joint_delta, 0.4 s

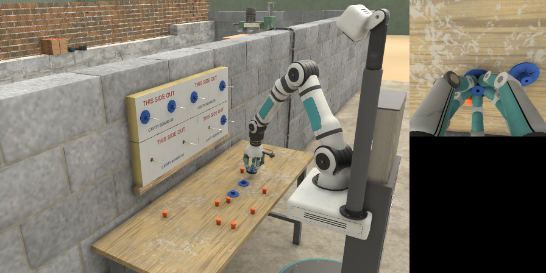R joints 27 26 116 -2 28 -61, 508 -235 51, 13 -8 -99, 82 57 6, 14, tips 0 -14 146, 14 -5 146, 9 12 146, -10 12 146, -14 -4 146. Torso joints 453. Base. Camera -205 1345 882, 50 -79 -35, -85 -53 -2

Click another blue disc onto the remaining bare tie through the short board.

R482444580452298579486t500508495i487505492m492489492r509489492l513504492 B500500500
